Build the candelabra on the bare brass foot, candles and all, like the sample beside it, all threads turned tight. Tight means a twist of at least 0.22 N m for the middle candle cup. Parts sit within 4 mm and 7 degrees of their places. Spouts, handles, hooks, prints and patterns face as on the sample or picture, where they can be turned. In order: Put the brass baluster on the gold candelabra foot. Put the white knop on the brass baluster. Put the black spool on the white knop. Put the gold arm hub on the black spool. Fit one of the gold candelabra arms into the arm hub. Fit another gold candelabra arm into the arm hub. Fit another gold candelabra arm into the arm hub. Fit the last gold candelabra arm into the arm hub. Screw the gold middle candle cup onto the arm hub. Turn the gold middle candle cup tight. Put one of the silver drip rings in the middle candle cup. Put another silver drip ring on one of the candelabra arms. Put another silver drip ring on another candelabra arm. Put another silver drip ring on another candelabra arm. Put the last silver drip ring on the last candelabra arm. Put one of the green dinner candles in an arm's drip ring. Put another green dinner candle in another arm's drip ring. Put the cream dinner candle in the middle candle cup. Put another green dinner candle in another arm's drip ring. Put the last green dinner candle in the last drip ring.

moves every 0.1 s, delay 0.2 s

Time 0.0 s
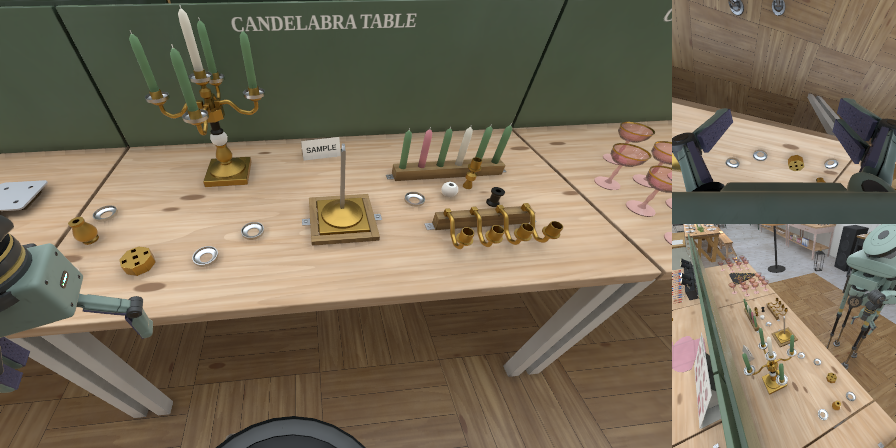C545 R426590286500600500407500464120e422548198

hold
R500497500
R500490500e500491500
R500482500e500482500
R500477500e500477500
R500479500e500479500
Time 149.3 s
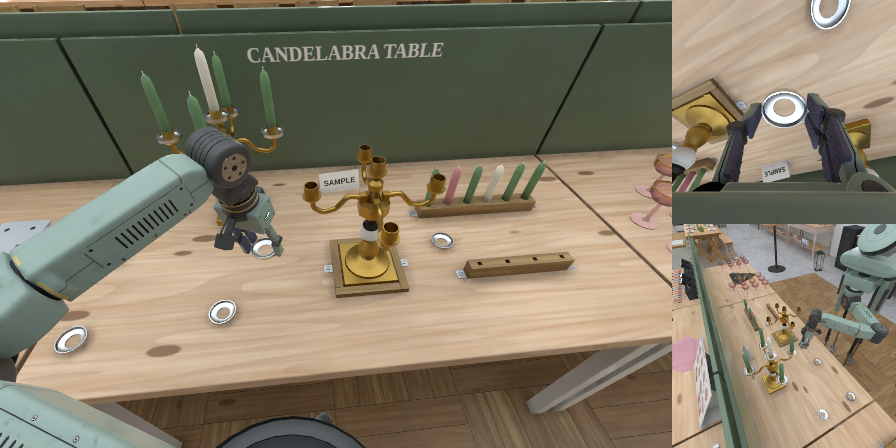C545 R462618354506598519405500532056e406576270

R521442494500506500500
R528445497500507500500
R534449502500507500500
R540454507500506500500
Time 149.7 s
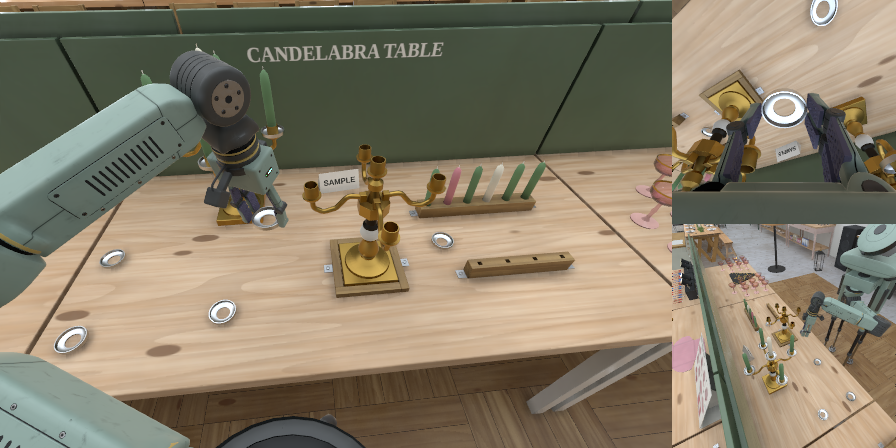C545 R469593351508598518408500539056e409563273

R544458512500506500500
R547462515500507500500
R549468517500507500500
R552473519500507500500
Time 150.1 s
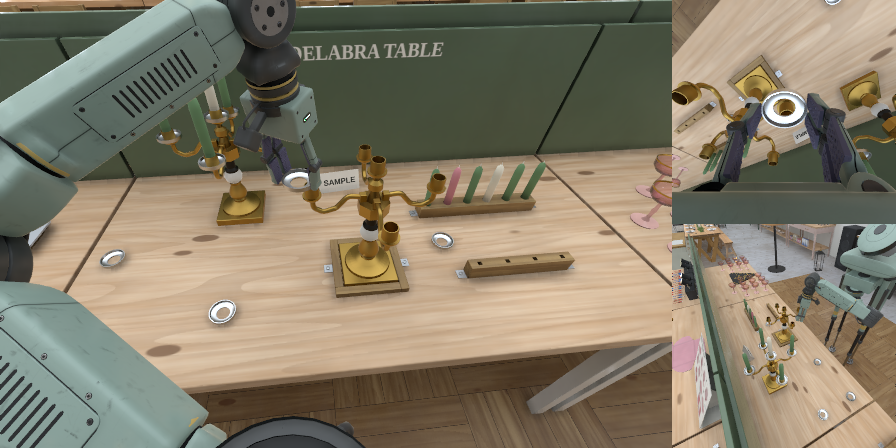C545 R486574354509598517412500548056e418550285

R552484520500508500500
R550498519501510500500
R540509515501509499500
R526515509501506499500
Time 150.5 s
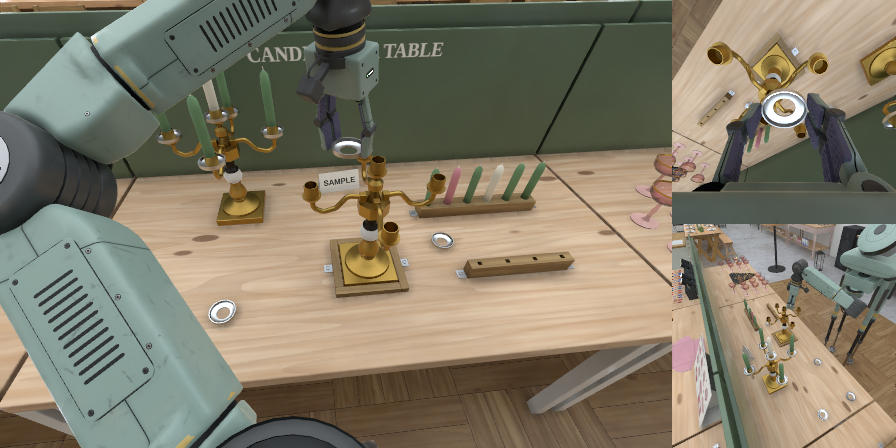C545 R507564362510598515418500558056e434541300

R511514504501503499500
hold
hold
hold
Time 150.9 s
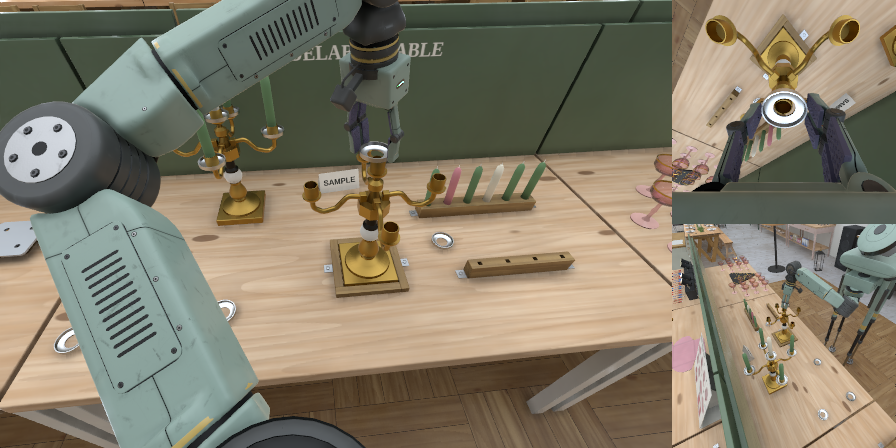C545 R517569365512598515423500564056e441542308

hold
R500501501
R502502502
R503503503499500500500
R503503503
R503504503
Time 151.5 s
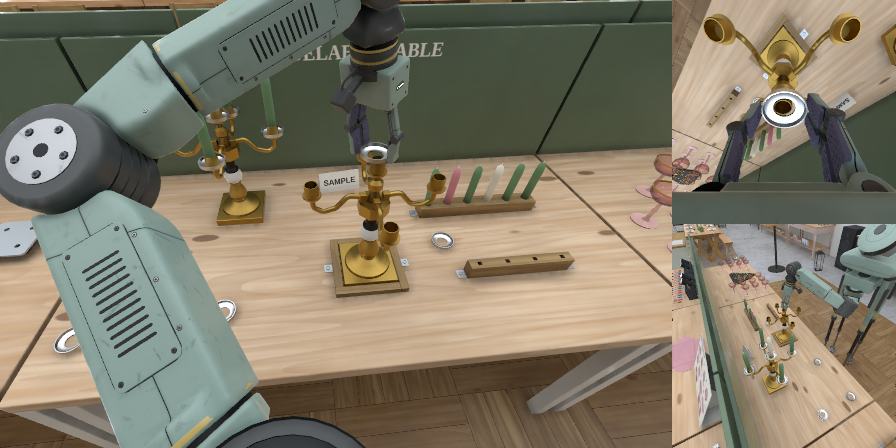C545 R517570366512598515423500564056e441543308

R503504502
R502505502
R501505501
R500505500
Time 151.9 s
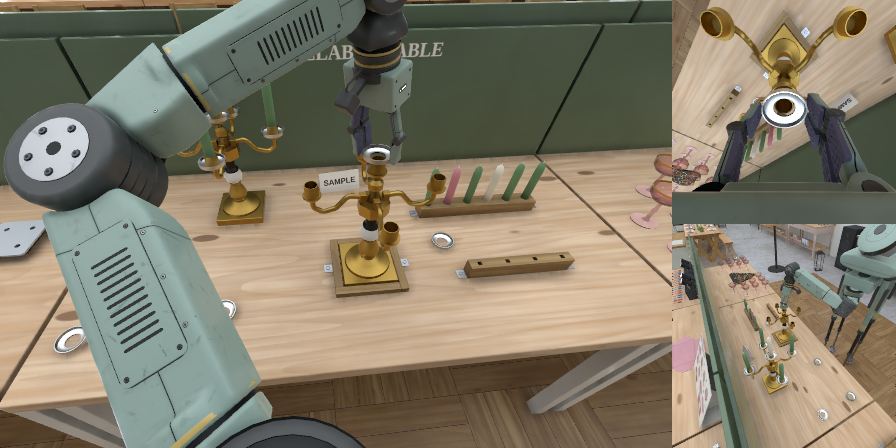C545 R518571367512598514423500564056e442543309

R500505500e499499499
R500505500
R500506500
R500506500
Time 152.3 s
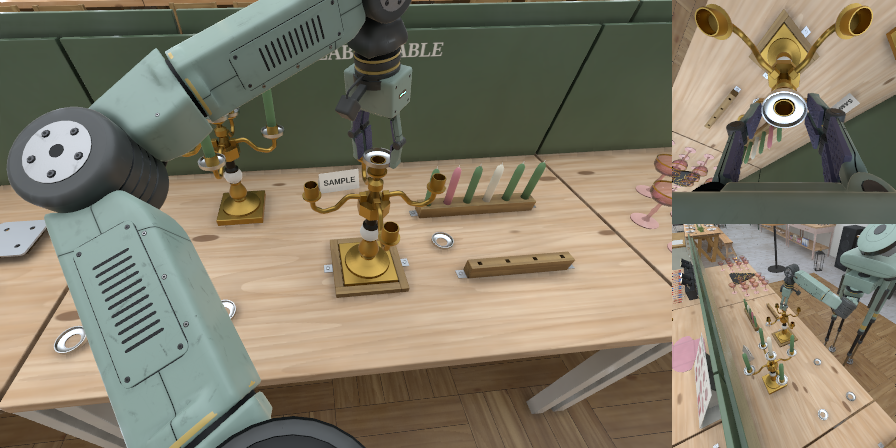C545 R519573367512598514423500564056e442544309

R500506500
R500505500
R500505500
R500505500
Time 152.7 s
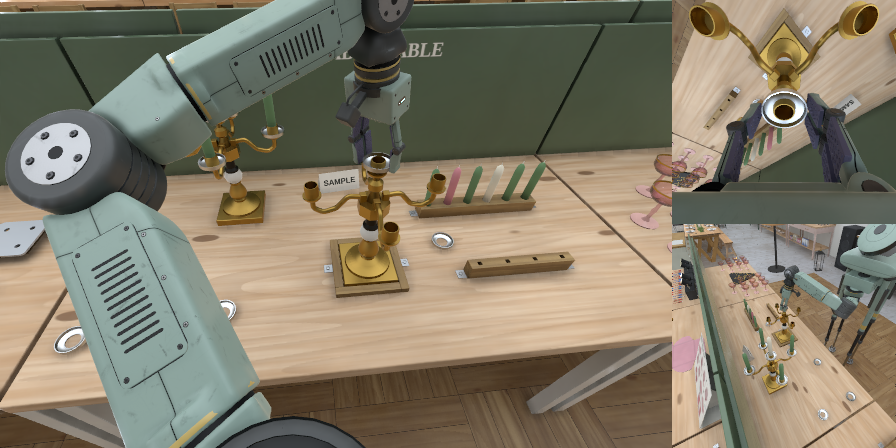C545 R519576367512598514423500564056e441545309

R500505500
R500504500
hold
hold
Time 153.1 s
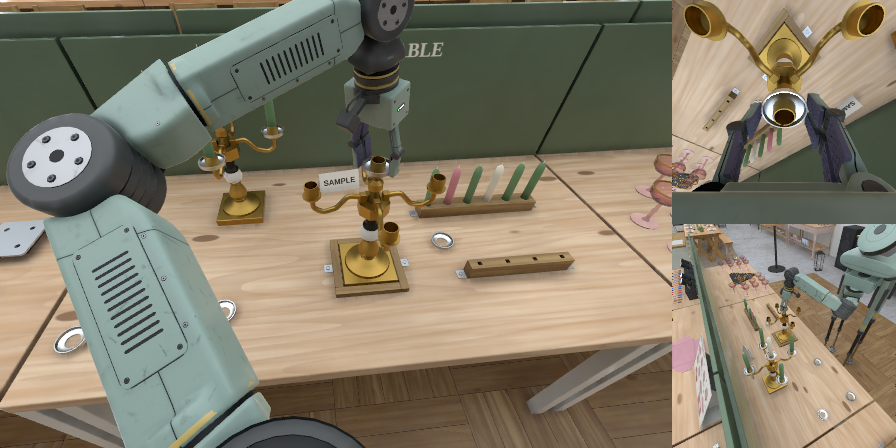C545 R519578367512598514423500564056e441546309

R500501500499500500520
hold
hold
hold
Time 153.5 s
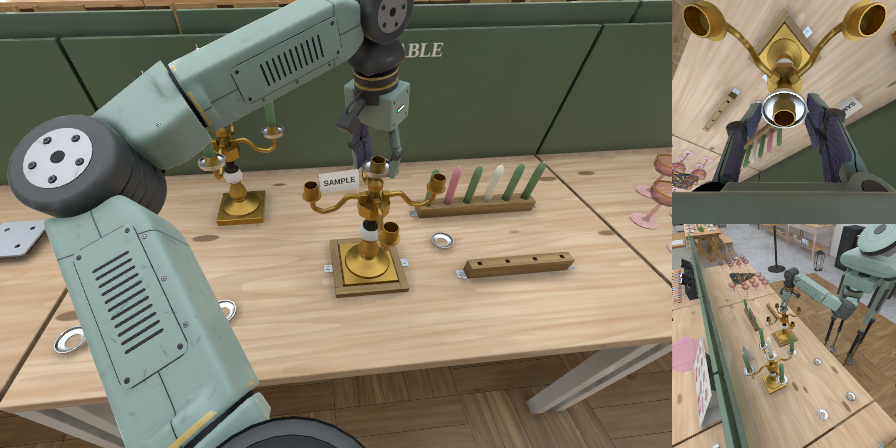C545 R519579367512598514423501564058e441546309

hold
hold
R499496499
R499487498
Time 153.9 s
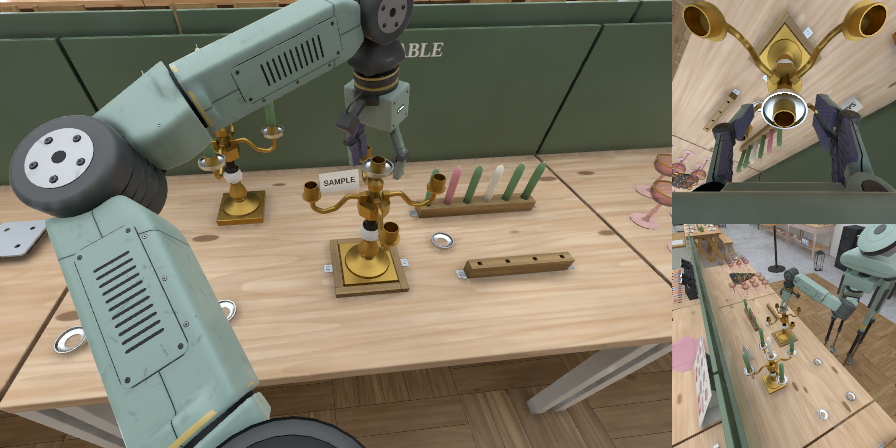C545 R519579367512598514423501564076e441546309

R492479498501499500500
R482475498500496501500
R466480498500491501500
R451492499500487500500
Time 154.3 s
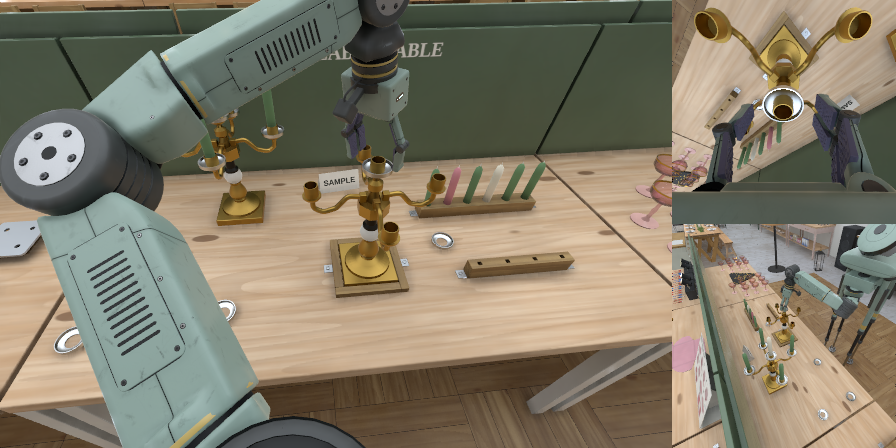C545 R516573366512598514422500563076e441544308

R441504500500485500500
R439512501500484500500
R440517501500483500500
R440520501500484500500
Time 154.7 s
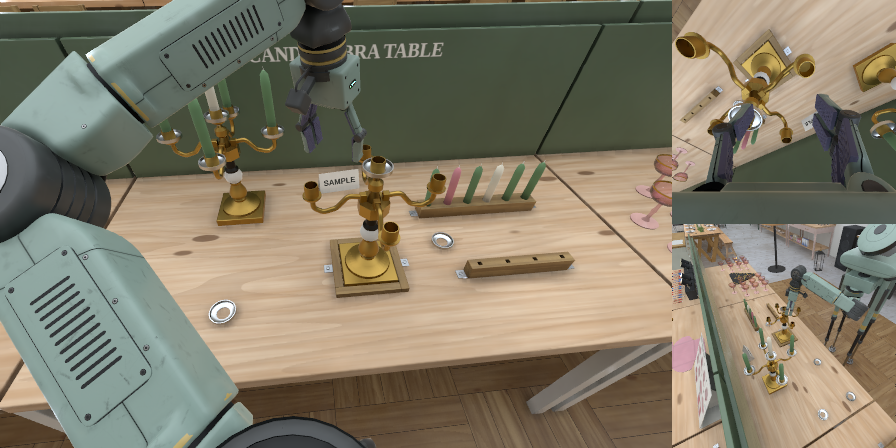C545 R496570366509598516412500547076e432543299

R440522501500484501500e477510472
R442523501499484501500e480509473
R444524501500484501500
R442526502500483500500
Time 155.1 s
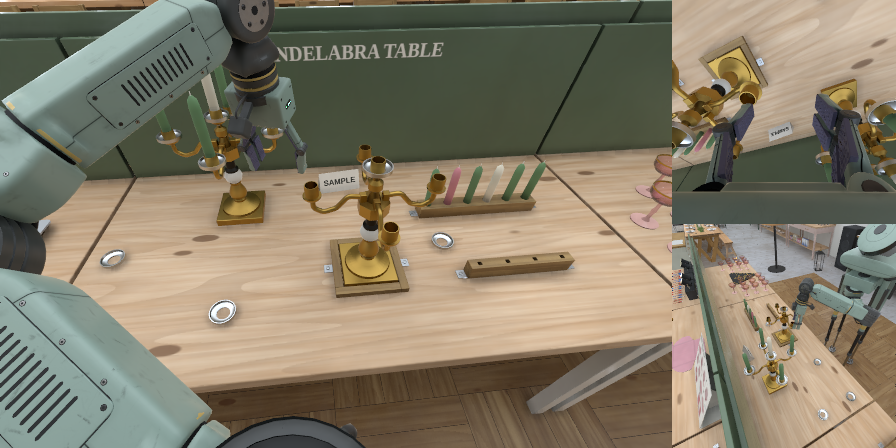C545 R471579367505598518403500525076e420549287

R444527502500484500500
R443528502500484501500
R444528502500484501500
R444529501500484501500
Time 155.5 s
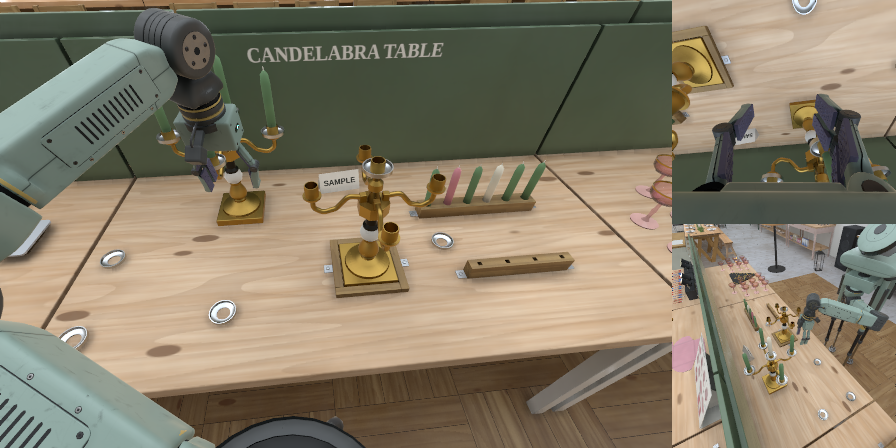C545 R447590368501598518400500502076e413555278

R444529502500484500500
R443530502500483500500
R444529502501483501500
R445529502501484501500
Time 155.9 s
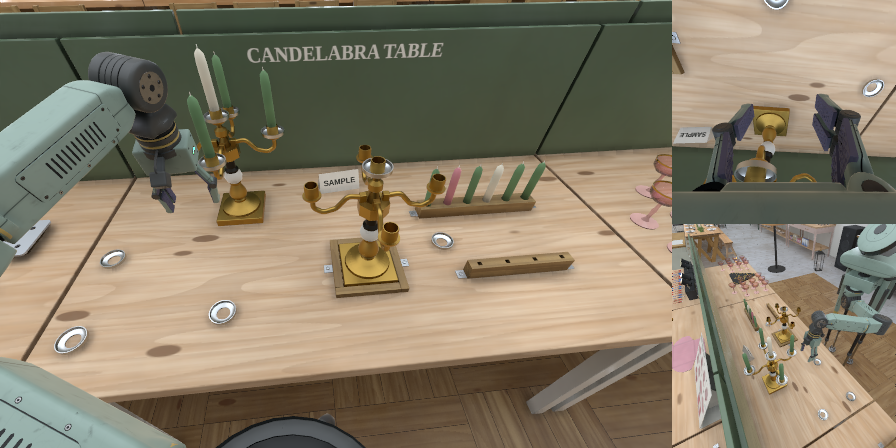C545 R423602368496598517402500479076e409561272

R445528502500484501500
R445528502500484501500
R444528502500483501500
R443529502501483501500
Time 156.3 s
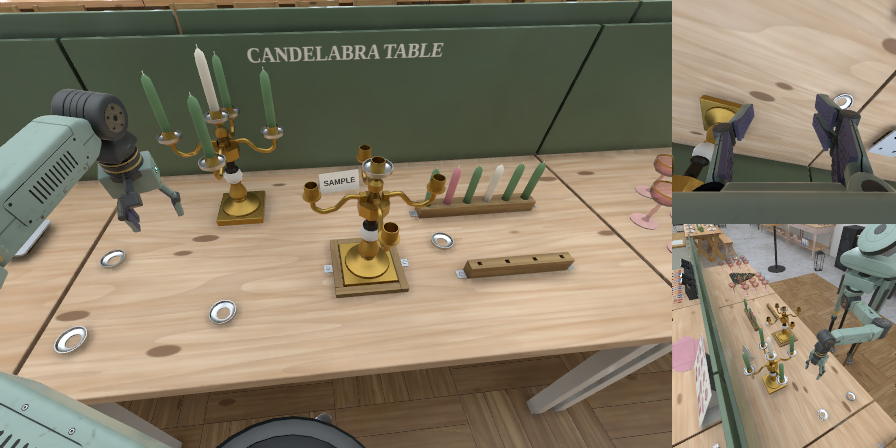C545 R400614369492598516410500457076e407566270

R446529503501484501500
R446531503501484501500
R448533504500485501500
R453534504500487501500
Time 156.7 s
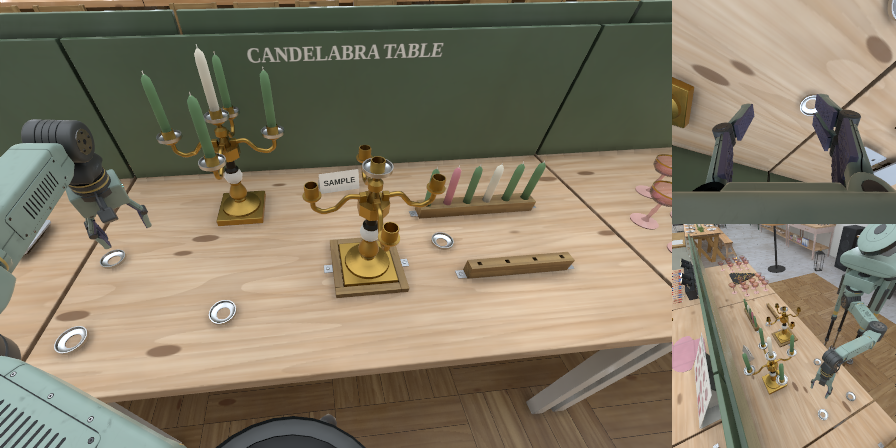C545 R377627370488598514423500436076e408572274

R464531505500490501500
R478525504501494501500
R490515504
R497507502501499501500
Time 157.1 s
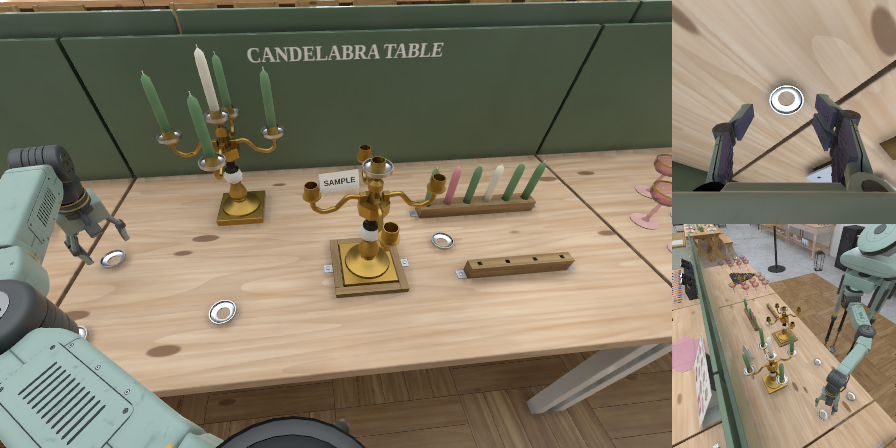C545 R359640371486598511435499424076e412579284

hold
hold
hold
hold
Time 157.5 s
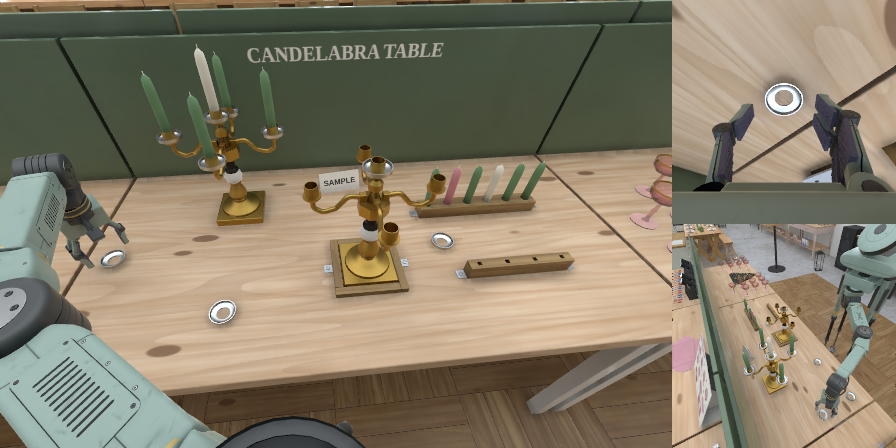C545 R358643371485598512436500423076e413581287

R499508501
R498516502
R498520502
R498518502
R498511501
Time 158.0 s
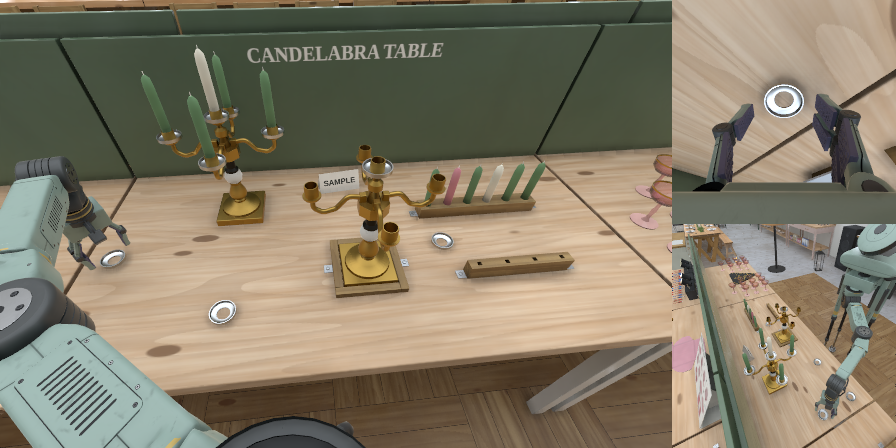C545 R357646372485598512436500423076e414583288

hold
hold
hold
R500500500500500500476
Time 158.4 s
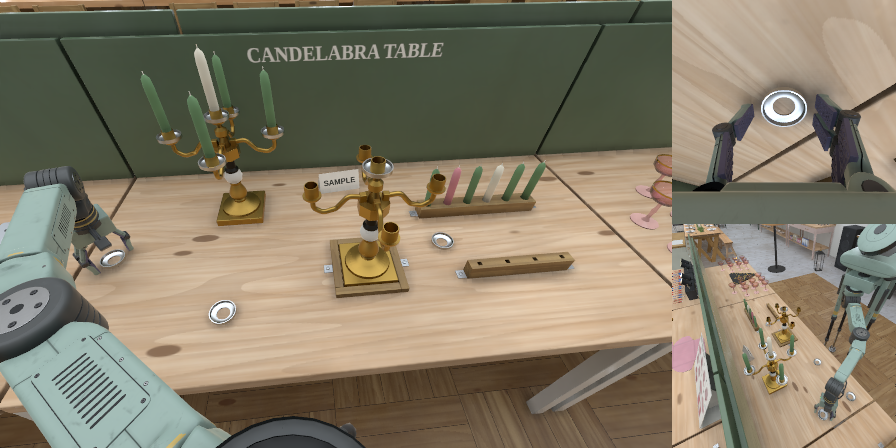C545 R357651372485598512436500423076e415585290

hold
hold
hold
hold
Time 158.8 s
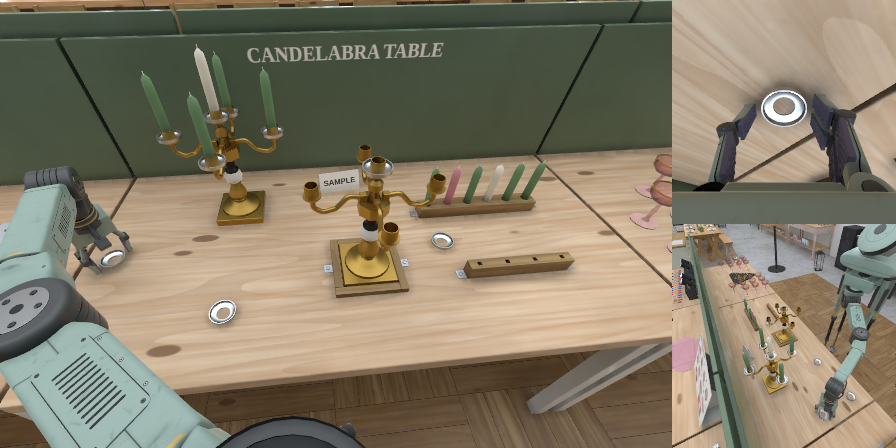C545 R357651372485598512436500423067e415585290

hold
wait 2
R501495500
R503486500
R511475498
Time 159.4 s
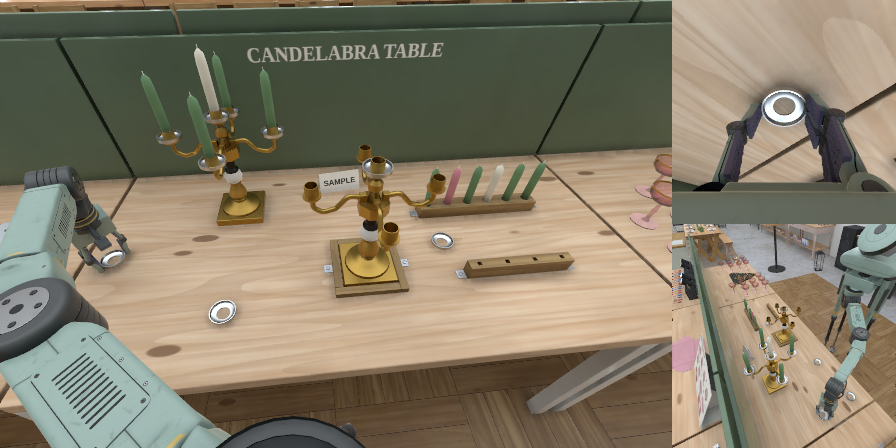C545 R357651372485598512436500423056e415585290

R524465495500502500500
R537462492
R547463490500503499500
R553466490500503499500e489484471
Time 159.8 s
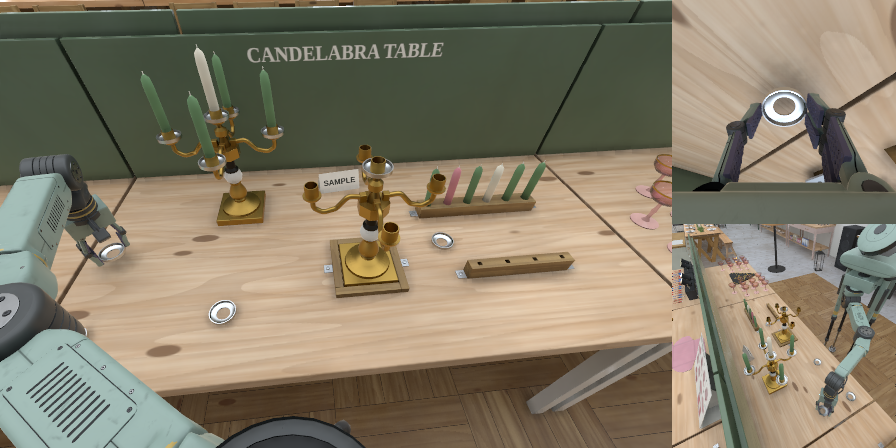C545 R362642372485598512435499424056e412580283

R556469490499504499500
R557471492499504499500
R557472493499504498500
R559472495500504498500
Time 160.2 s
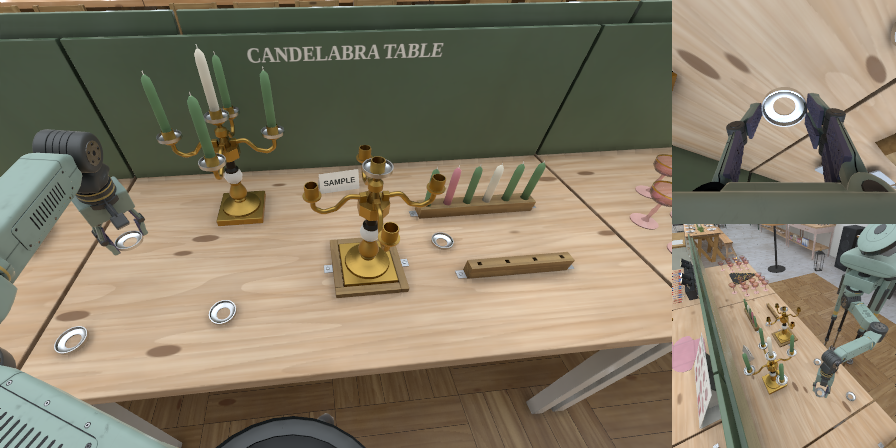C545 R382627368485598513432499427056e407573271

R557473497500503499500
R558473499499504499500
R558473502499504499500
R557473504499504499500
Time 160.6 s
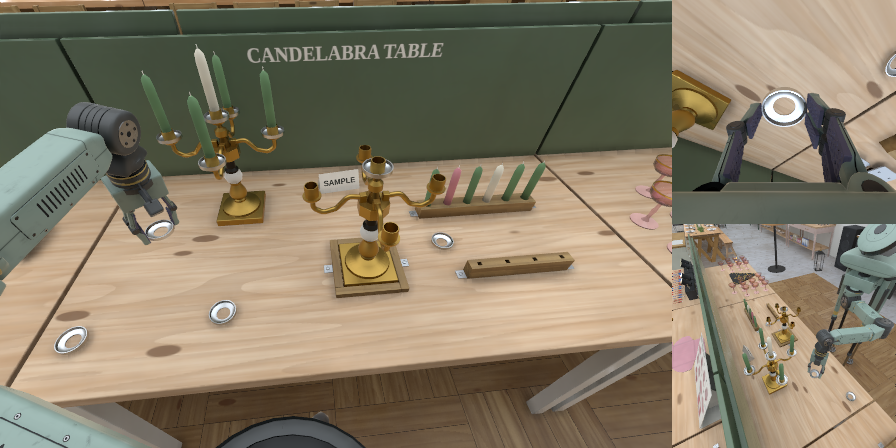C545 R406616365486598514428500430056e407566267

R558472507500504499500
R556473510500504499500
R556474513500504499500
R556474515500505500500
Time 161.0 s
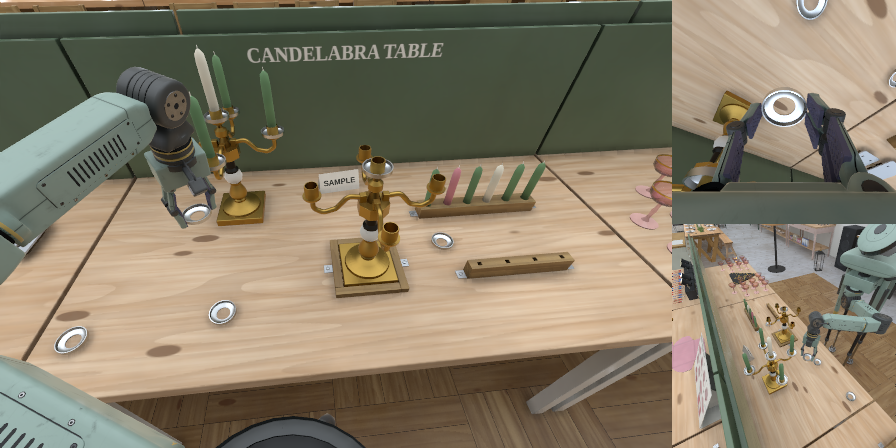C545 R430604366487598514424500434056e410558273

R555474517500505500500
R555475519500504500500
R556476520500504499500
R556477521500504499500
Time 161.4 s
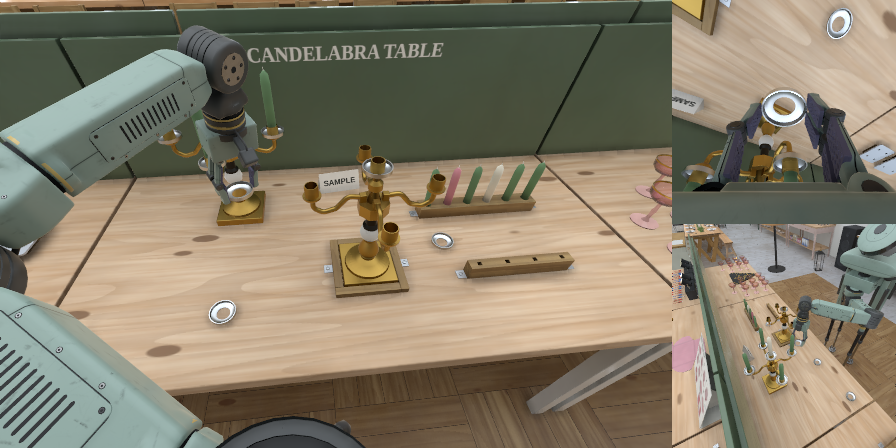C545 R453593372488598515420499440056e418551285

R555478521501504500500
R556480522501505500500
R555482521500505500500
R557484522500504500500
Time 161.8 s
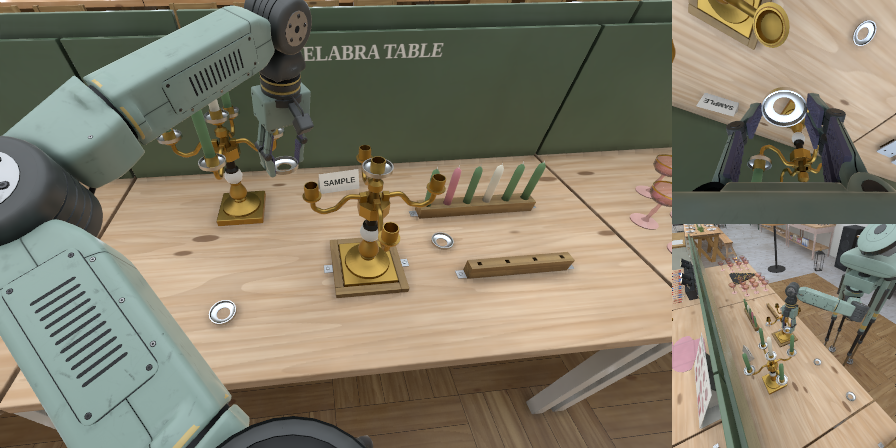C545 R477583381489598515417500444056e432545300

R558487522501504500500
R556494522501504500500
R553502521501504499500
R540511516501503500500
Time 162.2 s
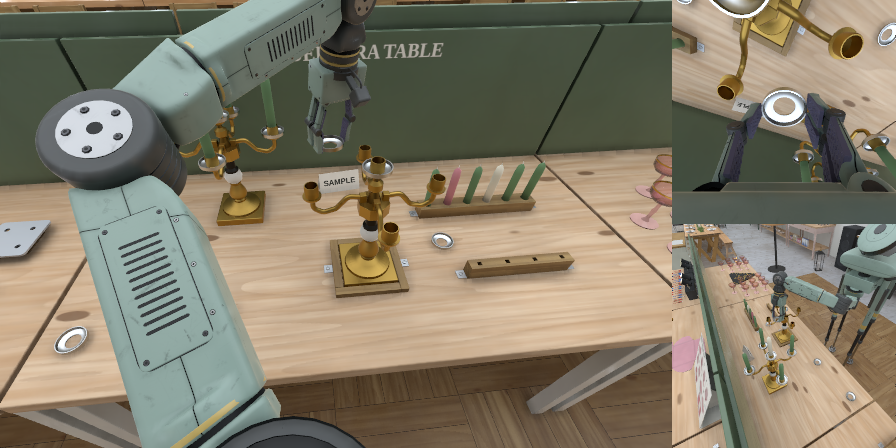C545 R500577390490598515414499449056e450541313

R523517509501502500500
R508515504
R501508501
hold
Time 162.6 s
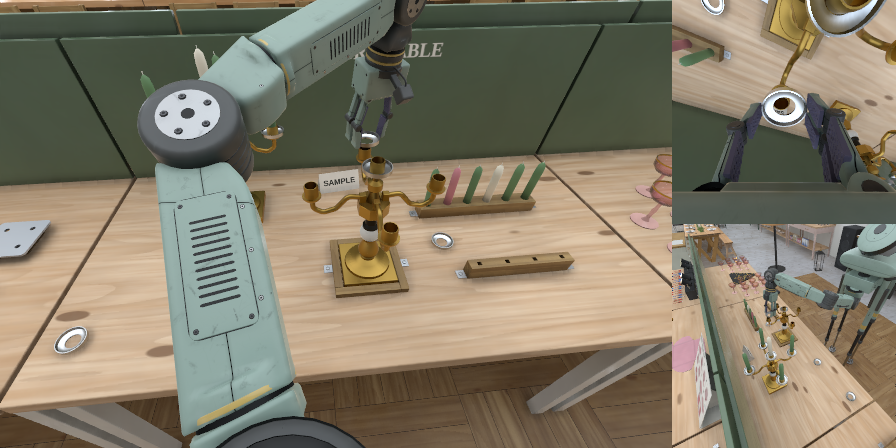C545 R517580396491598516412499453056e464543321

R500500500
hold
R499501501
R498501503499500500500
R498501504
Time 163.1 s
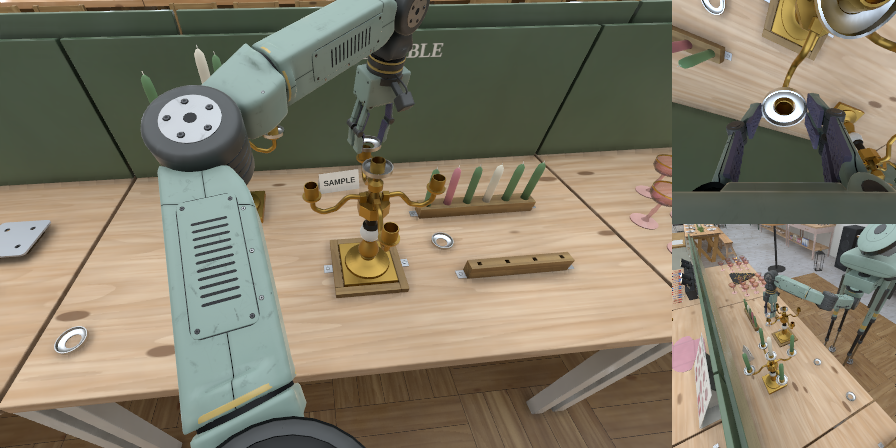C545 R518582396491598517412500453056e464544321

R498501505499500500500
R498502504499500500500
R499503503
R499505502499500500500
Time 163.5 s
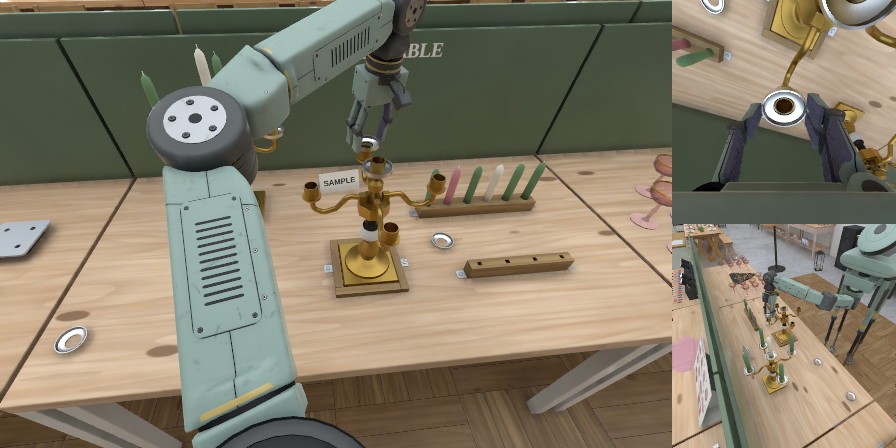C545 R517583398491598515412499453056e465545322

R499505501
R500506500
R500506500
R500505500
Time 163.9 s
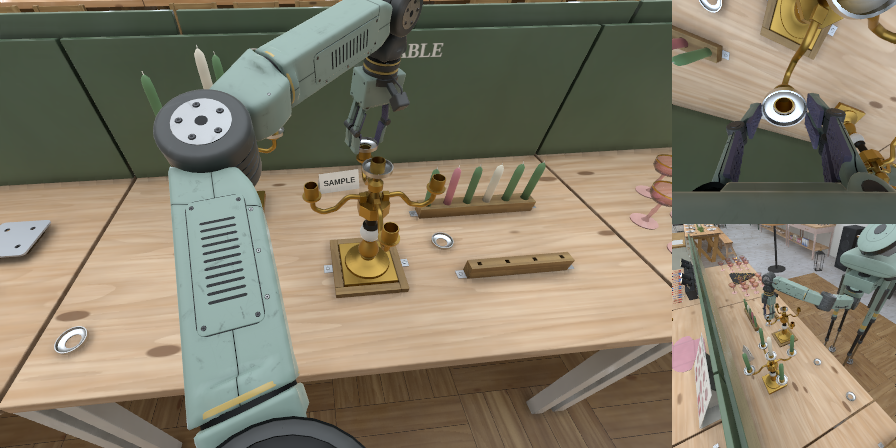C545 R516584399491599514412499453056e466546323

R500505499
R500505499
R500505499
R500505500
